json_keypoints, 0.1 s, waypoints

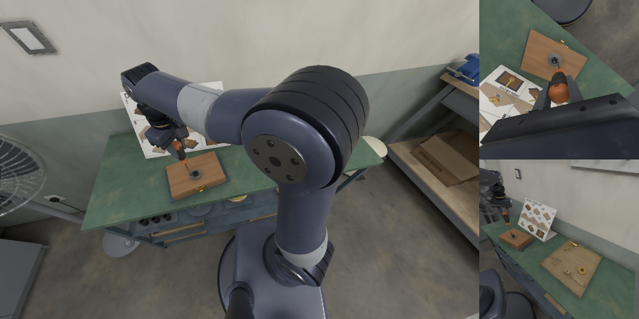R 323 374 1032, 0 1 -100, -93 36 0, 31. Camera 12 158 1442, 57 3 -82, 6 -100 0
{"arm": {"points": [322.4, 373.7, 1152.3, 346.7, 365.1, 1032.4, 299.1, 383.6, 1032.3]}}

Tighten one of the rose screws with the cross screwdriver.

{"arm": {"points": [321.8, 373.6, 1147.8, 338.2, 361.5, 1027.8, 305.2, 386.9, 1027.9]}}
